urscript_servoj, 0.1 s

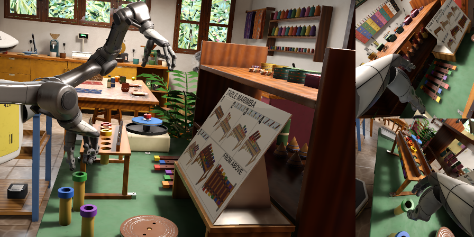R joints 98 69 -77 130 110 -47 -1, 499 -66 151, -1 0 -100, 15 99 0, 49, tips 13 18 134, 26 84 136, 7 84 136, -11 43 71. L joints 96 96 -45 107 100 -98 39, 519 431 420, 0 0 -100, -100 0 0, 104, tips 9 10 133, 26 -112 135, 7 -113 135, -11 -43 71. Torso joints 525. Base. Camera 1061 -936 521, -29 93 -21, 94 32 9
servoj([1.7126, 1.1986, -1.3516, 2.2697, 1.9178, -0.8194, -0.0158]) # right
rq_move(134) # right
set_thumb([0.013, 0.018, 0.134]) # right
set_index([0.026, 0.084, 0.136]) # right
set_middle([0.007, 0.084, 0.136]) # right
set_ring([-0.011, 0.043, 0.071]) # right
servoj([1.6724, 1.6731, -0.7880, 1.8742, 1.7512, -1.7060, 0.6808]) # left
rq_move(0) # left
set_thumb([0.009, 0.010, 0.133]) # left
set_index([0.026, -0.112, 0.135]) # left
set_middle([0.007, -0.113, 0.135]) # left
set_ring([-0.011, -0.043, 0.071]) # left
set_torso([0.525])
set_base([0.000, 0.000, 0.0000])

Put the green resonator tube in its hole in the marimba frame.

servoj([1.6950, 1.1962, -1.3643, 2.2822, 1.8842, -0.8019, -0.0050]) # right
rq_move(133) # right
set_middle([0.007, 0.084, 0.135]) # right
set_base([0.000, 0.000, 0.0001])
